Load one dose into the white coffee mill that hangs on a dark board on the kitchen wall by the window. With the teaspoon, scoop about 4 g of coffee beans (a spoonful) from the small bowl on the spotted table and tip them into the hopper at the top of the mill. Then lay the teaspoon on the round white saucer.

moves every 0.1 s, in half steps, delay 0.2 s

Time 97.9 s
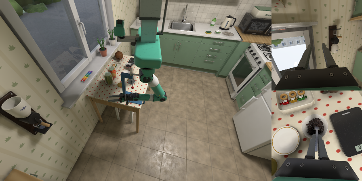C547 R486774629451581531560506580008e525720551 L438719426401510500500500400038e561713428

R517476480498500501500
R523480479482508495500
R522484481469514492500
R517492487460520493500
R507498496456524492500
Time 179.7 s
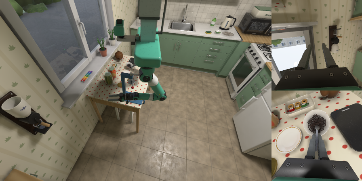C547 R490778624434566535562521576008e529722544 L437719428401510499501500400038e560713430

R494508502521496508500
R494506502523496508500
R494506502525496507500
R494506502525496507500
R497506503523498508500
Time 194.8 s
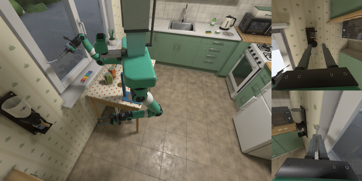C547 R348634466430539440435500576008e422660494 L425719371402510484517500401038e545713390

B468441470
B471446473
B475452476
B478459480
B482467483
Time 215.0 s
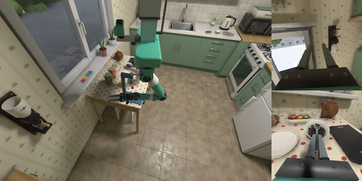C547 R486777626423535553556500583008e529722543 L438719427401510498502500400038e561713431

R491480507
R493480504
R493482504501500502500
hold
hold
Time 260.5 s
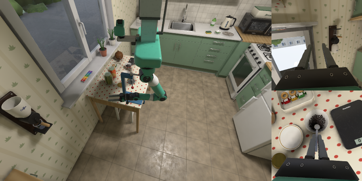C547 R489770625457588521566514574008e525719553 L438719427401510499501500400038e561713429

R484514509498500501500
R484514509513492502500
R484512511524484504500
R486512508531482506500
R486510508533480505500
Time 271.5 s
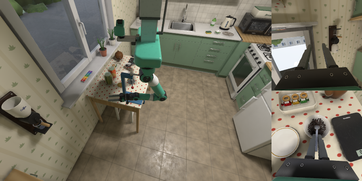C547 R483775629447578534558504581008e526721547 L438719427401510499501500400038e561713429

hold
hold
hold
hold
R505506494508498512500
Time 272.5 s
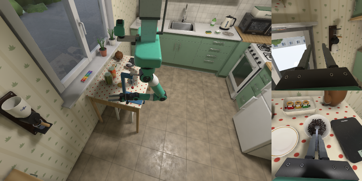C547 R485777627435562544556501583008e528723542 L438719427401510499501500400038e561713429

hold
hold
hold
hold
hold
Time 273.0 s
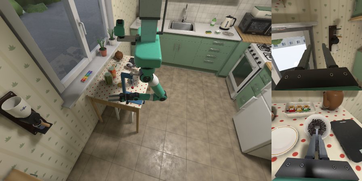C547 R486778626430553547556500583008e529723541 L438719427401510499501500400038e561713429

hold
R500500500502502501500
R500500500506502505500
R499502498507502509500
R499502498508500514500
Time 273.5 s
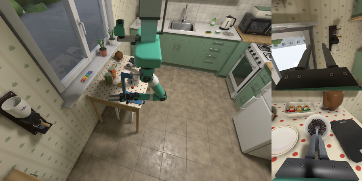C547 R486778626430553547556500583008e529723541 L438719427401510499501500400038e561713429

R499500498511500516500
R500498500511500516500
R500498500510500514500
R501498502508500512500
R501496502507500510500
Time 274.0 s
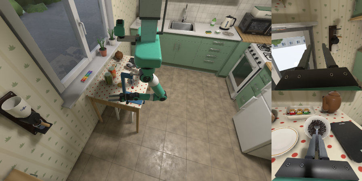C547 R486778626426545551557500582008e529723541 L438719427401510499501500400038e561713429

R499496502507500509500
R498494501506500507500
R496494501504500505500
R495492504501500502500
R493492504
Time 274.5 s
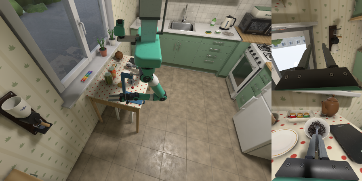C547 R486778627424537553557500582008e530722543 L438719427401510499501500400038e561713429

R491490507
R491488505498500499500
R491482505
R491480505500500500500
R491480505
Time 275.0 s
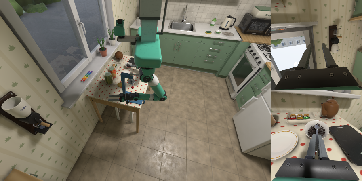C547 R485776627423537553557500582008e530722543 L438719427401510499501500400038e561713429

R493482504
hold
R499492502
hold
hold
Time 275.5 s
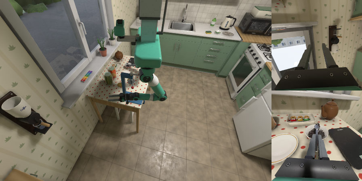C547 R483773628423537553557500582008e529723542 L438719427401510499501500400038e561713429

hold
R490492501500496500500
R475482499499492498500
R451462497499484498500
R428442496499476498500
R402416491499468498500
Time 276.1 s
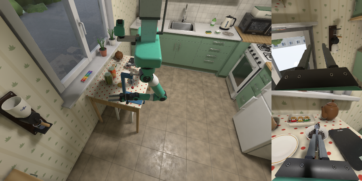C547 R483772628423537552556500583008e529723542 L438719427401510499501500400038e561713429

R380396487499462498500
R362380477499458498500
R354370469499456498500
R351366460500456500500
R353362451500456500500
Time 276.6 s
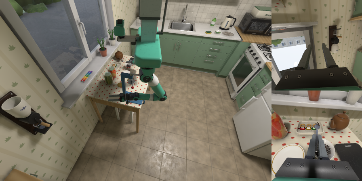C547 R465757627415539536539499592008e526722546 L438719427401510499501500400038e561713429

R356360440500458500500
R360360432500458500500
R364360425500460500500
R368360417499462502500
R372360410499464502500
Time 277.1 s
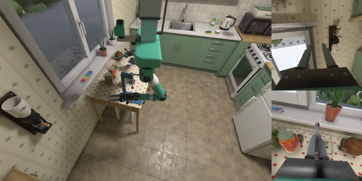C547 R438732618409540512512499599008e517718556 L438719427401510499501500400038e561713429

R379360404498466501500
R383360398500468500500
R388360393500468500500
R395360387500470500500
R400360383500470500500
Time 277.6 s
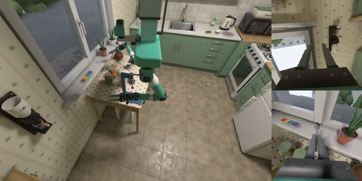C547 R416708603409540492491500600008e502709565 L438719427401510499501500400038e561713429

R406360377500472500500
R412360374500474500500
R421360369500474500500
R426360365500476500500
R435358363500476500500
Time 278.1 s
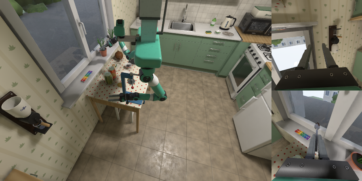C547 R396682582412540475473499596008e483694568 L438719427401510499501500400038e561713429

R441358359500478500500
R451362358500478500500
R460368362499480498500
R470384373501482498500
R477402392501484498500
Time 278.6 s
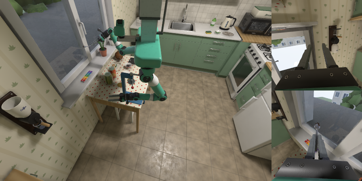C547 R382654554418541461457499590008e466675562 L438719427401510499501500400038e561713429

R486426415503488497500
R492448438501492498500
R498470463501496498500
hold
hold
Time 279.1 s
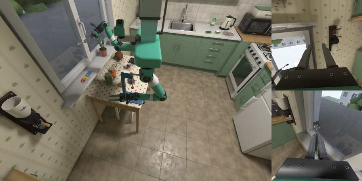C547 R378636535423543454448499586008e457658553 L438719427401510499501500400038e561713429

R499498498
hold
hold
B500501500
B502505502
B506512506
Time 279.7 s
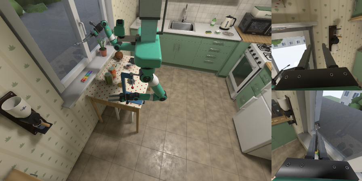C547 R378634532423544453448499585008e457656552 L438719427401510499501500400038e561713429

B511521511
B516530516
B520539520
B523547524
B526554527
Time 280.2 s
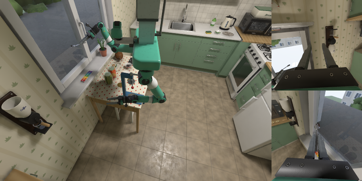C547 R372634522425544451445499584008e451656543 L435719418401510497503500400038e558713423

B528559530
B530563532
B532566534
B533568535
B533569535
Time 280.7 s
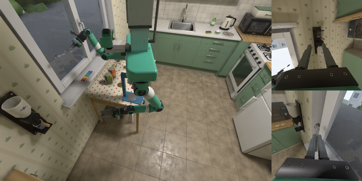C547 R352634476430544443437499577008e430656510 L426719380401510486514500401038e548713401

B532568535
B531566534
B530562532
B528557529
B525551526
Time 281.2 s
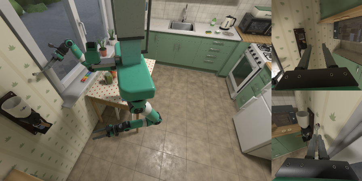C547 R336634422438544436428499569008e410656466 L421719336404510475526500403038e540713372

B521544523
B518537519
B514528514
B510519509
B505509505
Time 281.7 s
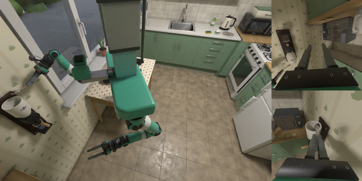C547 R329634385443544431423499563008e398656432 L420719306406510467533500406038e536713350

hold
hold
hold
hold
R496504495
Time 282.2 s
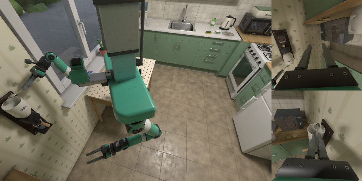C547 R328634380444544430422499562008e396656425 L420719301407510466535500406038e535713345

R491506490
R484514480
R477518471502500501500
R477522469509500510500
R480522473518500520500
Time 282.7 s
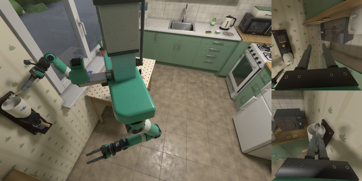C547 R327635378444544430422499562008e396656424 L420719301407510466535500406038e535713345

R486518481530500531500
R494514487539500541500
R500508492547500547500
R503506495547500549500
R501502498544502544500
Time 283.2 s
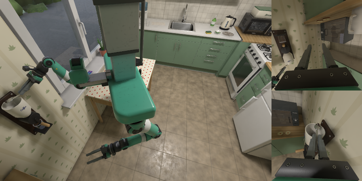C547 R324639374437545436423478560008e396659419 L420719301407510466535500406038e535713345

R502500499535500536500
hold
R503498503509500508500
R504494507491500492500
R508490512477500478500
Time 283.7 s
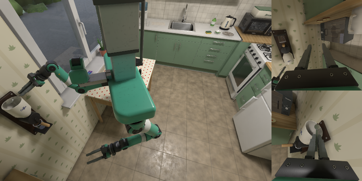C547 R324639373427542447432448552008e398664412 L420719301407510466535500406038e535713345

R512484519465500464500
R515482523456500455500
R515480525455500451500
R515480525455500453500
R512482521461498459500
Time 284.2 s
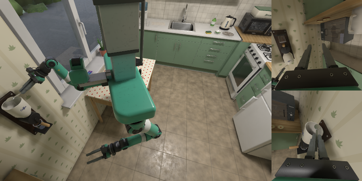C547 R326637376434544440426468559008e397661417 L420719301407510466535500406038e535713345

R509488516470500469500
R505492511
R504496505491500490500
hold
hold
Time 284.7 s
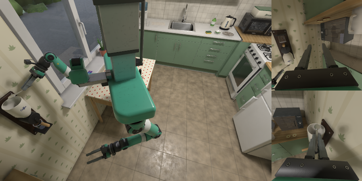C547 R328634379444545430422499562008e396656424 L420719301407510466535500406038e535713345

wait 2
B499498499
B496492496
B491484491
B486474486
B481465482
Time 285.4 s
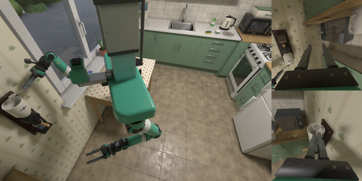C547 R328634381444545430422500562008e396655426 L420719302407510466534500406038e535713346

B477457478
B473451474
B470446471
B467441468
B465437466
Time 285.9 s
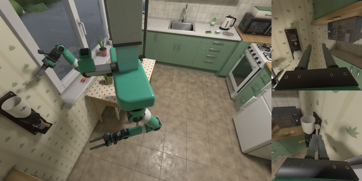C547 R333634410440545434426500567008e404655451 L420719326405510472528500404038e538713362

B463434465
B463433464
B463434465
B464436465
B465439467
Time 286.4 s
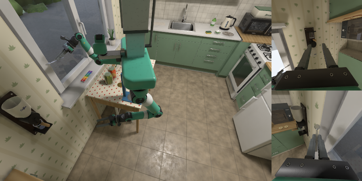C547 R347634462433545441434500575008e422655495 L424719368402510483517500401038e545713390

B468443469
B471448472
B475454475
B479461479
B483469484
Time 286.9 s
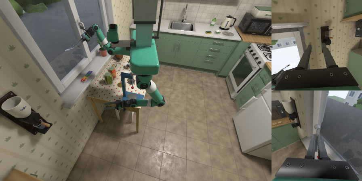C547 R367634510426545449443500582008e445655534 L432719408401510494506500400038e555713416

B488477488
B493486493
hold
hold
hold
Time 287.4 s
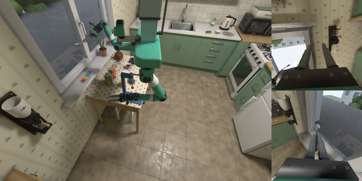C547 R378634532424545453448500585008e457655552 L438719427401510500500500400038e561713429

hold
hold
hold
R510510505500502500500
R523524514500504500500
R543546527500508500500
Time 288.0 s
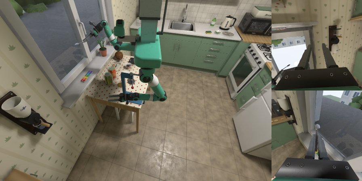C547 R378634532424545453448500585008e457655552 L438719427401510500500500400038e561713429

R564570540500510500500
R589598556500514500500
R610622570500518500500
R628640582500520500500
R639652587500522500500
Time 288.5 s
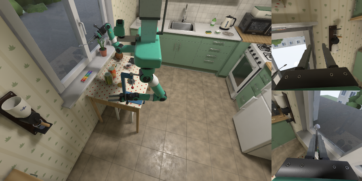C547 R385642537421544457452499588008e460667555 L438719427401510500500500400038e561713429

R646658589500522500500
R649660590500524500500
R649660590499524498500
R649660592499524498500
R649660590498524501500
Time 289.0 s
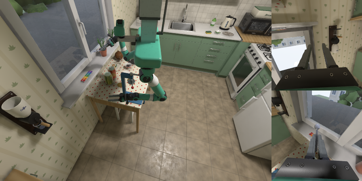C547 R407666552416543468464499593008e482697561 L438719427401510500500500400038e561713429

R649660590498526501500
R649660590498526501500
R647660593500526500500
R647660593500526500500
R645662591500526500500
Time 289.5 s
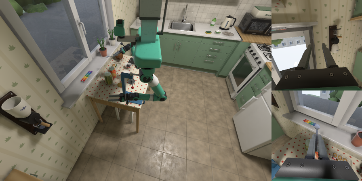C547 R435696569411542481479500598008e514719551 L438719427401510500500500400038e561713429

R639666587500526500500
R627670580500524500500
R605676570500520500500
R583678555502516499500
R555670540501512498500
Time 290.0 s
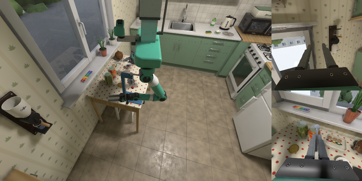C547 R464729587409541496496500600008e528724535 L438719427401510500500500400038e561713429

R532654524
R514622513
R504590505
R499554502499502498500
hold
